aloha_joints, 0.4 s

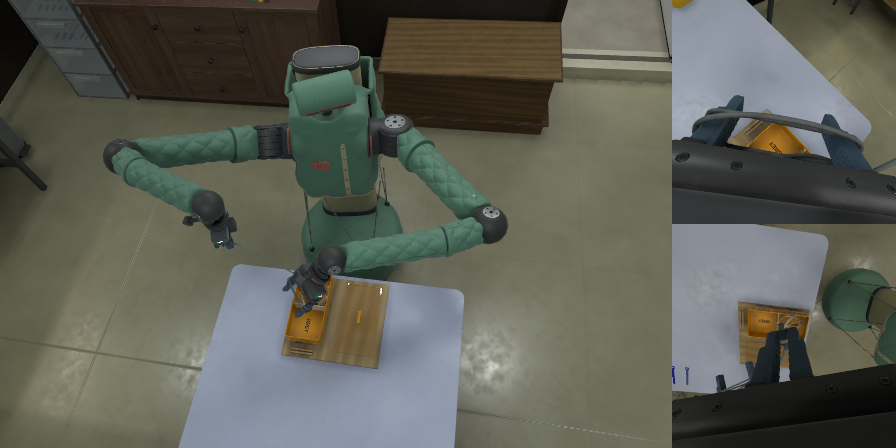R joints 138 53 -105 109 125 -103 135, 617 -271 483, 0 0 -100, -98 -20 0, 11. L joints 103 35 -85 110 -88 52 -161, 749 -91 336, 33 -65 -68, -88 -47 3, 87. Torso joints 460. Base. Camera 1395 239 1889, -51 -11 -85, -3 99 -11
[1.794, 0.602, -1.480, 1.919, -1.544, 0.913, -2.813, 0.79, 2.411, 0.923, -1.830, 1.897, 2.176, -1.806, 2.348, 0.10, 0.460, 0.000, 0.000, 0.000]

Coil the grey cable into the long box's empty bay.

[1.902, 0.478, -1.571, 1.811, -1.348, 1.281, -2.809, 0.81, 2.258, 0.893, -1.836, 1.729, 2.026, -1.773, 1.853, 0.00, 0.460, 0.000, 0.000, 0.000]
